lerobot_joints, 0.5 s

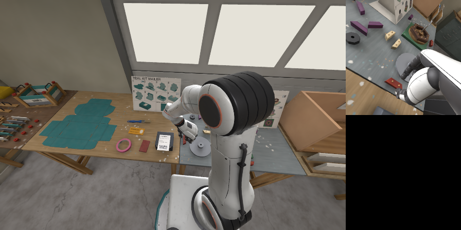R joints -29 17 125 -47 65 123, 452 114 69, 0 16 -99, 0 -99 -16, 17, tips 21 39 176, 21 93 178, 9 62 106, -14 57 93, -31 56 84. Torso joints 576. Base. Camera 19 164 799, 65 6 -76, 9 -100 0
{"j1.pos": -28.9, "j2.pos": 17.5, "j3.pos": 125.4, "j4.pos": -47.4, "j5.pos": 64.8, "j6.pos": 122.6, "grip.pos": 13, "thumb_x.pos": 20.9, "thumb_y.pos": 38.9, "thumb_z.pos": 176.3, "index_x.pos": 21.5, "index_y.pos": 92.9, "index_z.pos": 177.7, "middle_x.pos": 9.2, "middle_y.pos": 61.9, "middle_z.pos": 105.6, "ring_x.pos": -14.1, "ring_y.pos": 56.9, "ring_z.pos": 93.5, "little_x.pos": -30.6, "little_y.pos": 55.7, "little_z.pos": 84.3, "t1.pos": 575.9, "forward.pos": 0.0, "left.pos": 0.0, "turn_left.pos": 0.0}

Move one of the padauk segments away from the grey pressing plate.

{"j1.pos": -28.3, "j2.pos": 22.7, "j3.pos": 124.4, "j4.pos": -47.7, "j5.pos": 60.5, "j6.pos": 126.5, "grip.pos": 13, "thumb_x.pos": 20.7, "thumb_y.pos": 39.2, "thumb_z.pos": 176.2, "index_x.pos": 21.4, "index_y.pos": 92.8, "index_z.pos": 177.5, "middle_x.pos": 8.9, "middle_y.pos": 62.0, "middle_z.pos": 104.9, "ring_x.pos": -14.2, "ring_y.pos": 57.0, "ring_z.pos": 93.4, "little_x.pos": -29.5, "little_y.pos": 55.7, "little_z.pos": 83.6, "t1.pos": 575.9, "forward.pos": 0.0, "left.pos": 0.0, "turn_left.pos": 0.0}
